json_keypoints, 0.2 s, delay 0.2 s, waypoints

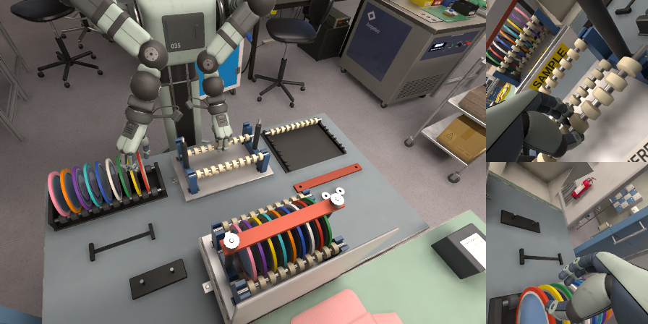R 549 -258 175, 0 1 -100, 64 -77 -1, 32, tips 13 16 105, 20 61 105, 6 62 106, -8 34 55. L 482 -1 74, 0 0 -100, -100 0 0, 13, tips 13 -27 104, 20 -53 105, 5 -52 105, -8 -36 47. Base. Camera 1041 -228 734, -55 32 -77, 41 91 9
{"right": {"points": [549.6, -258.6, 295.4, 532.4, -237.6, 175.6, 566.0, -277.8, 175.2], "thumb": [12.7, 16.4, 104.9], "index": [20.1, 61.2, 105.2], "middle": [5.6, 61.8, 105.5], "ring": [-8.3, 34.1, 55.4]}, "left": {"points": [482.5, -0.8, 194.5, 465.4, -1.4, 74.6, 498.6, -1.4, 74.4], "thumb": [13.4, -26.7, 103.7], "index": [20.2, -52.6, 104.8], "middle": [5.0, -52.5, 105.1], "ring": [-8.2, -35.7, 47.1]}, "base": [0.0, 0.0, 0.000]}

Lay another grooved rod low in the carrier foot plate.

{"right": {"points": [549.0, -259.1, 295.4, 531.8, -238.2, 175.5, 565.5, -278.6, 175.2], "thumb": [13.1, 16.7, 104.9], "middle": [5.6, 61.9, 105.5], "ring": [-8.3, 34.2, 55.2]}, "left": {"points": [479.7, -5.6, 179.5, 469.2, -6.1, 59.5, 489.9, -6.3, 59.5], "thumb": [14.9, -44.5, 96.9], "index": [18.2, -45.1, 102.0], "middle": [4.4, -42.8, 101.1], "ring": [-8.2, -34.3, 48.2]}, "base": [0.2, 0.0, 0.000]}
